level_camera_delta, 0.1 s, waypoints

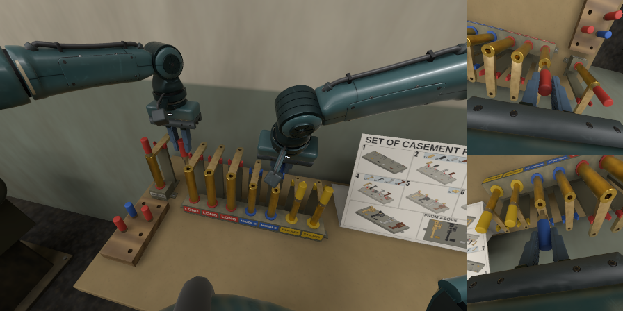R 115 324 348, 9 91 41, -97 -1 23, 20. L -135 305 407, 1 100 1, -97 1 23, 20. Base. Camera 576, 0 64 77, 100 0 0

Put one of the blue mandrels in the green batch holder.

R500506500500500500480 L500499500501500500480 B500500500
